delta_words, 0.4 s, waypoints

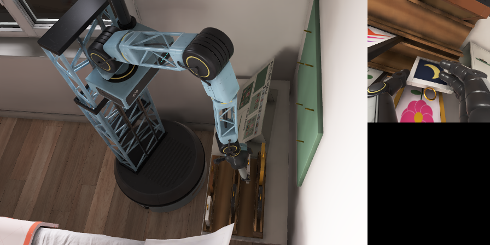R 59 1534 620, 25 97 -1, -12 4 99, 68, tips 0 -57 176, 30 34 176, 0 35 176, -30 66 177. Camera 1674, -12 86 49, 99 14 0

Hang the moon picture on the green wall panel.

R left 20 up 98 away 28 tipaway 0 close 14t500522498i500501500m500500500r500468499
